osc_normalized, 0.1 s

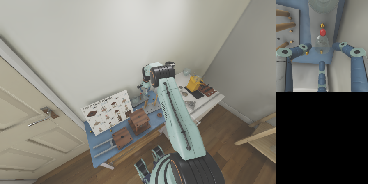R 565 -253 112, 0 0 -100, 90 -44 -1, 58, tips 0 -37 146, 32 18 146, -32 19 146. Base. Camera 44 167 811, 58 -37 -73, -54 -84 0

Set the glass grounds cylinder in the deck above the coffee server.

[-0.003, 0.001, 0.000, -0.001, -0.002, 0.005, 0.18, 0.000, 0.000, 0.000, 0.000, 0.000, 0.000, 0.000, 0.000, 0.000, 0.000, 0.000, 0.000]
